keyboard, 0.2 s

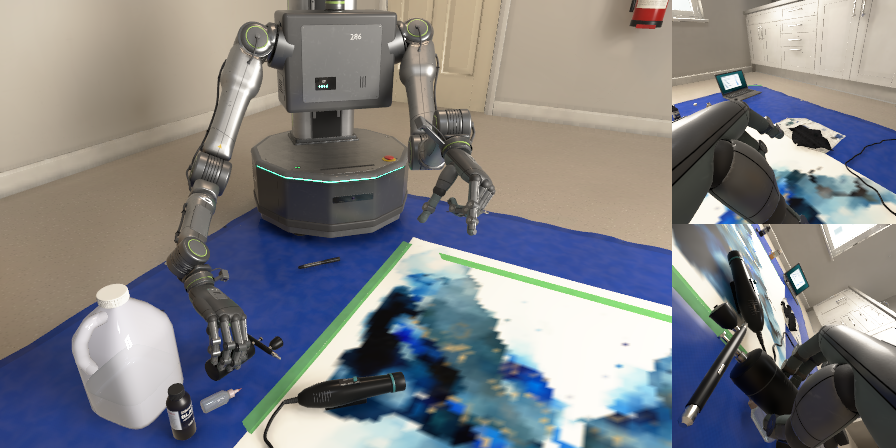R -232 711 732, 0 85 -52, 81 -30 -50, 40, tips 19 27 148, 25 84 149, 5 84 149, -15 81 144, -33 81 130. L 225 413 803, -38 80 -47, -54 21 81, 75, tips 18 13 147, 25 -124 148, 7 -36 95, -10 -30 99, -22 -36 108. Camera 790, 0 46 89, 100 -1 0

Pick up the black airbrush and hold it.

R> d39 r29 s10 k6 e2 l1 x15 L> middle 0 -1 -4 ring 0 -1 -4 little -1 1 -3
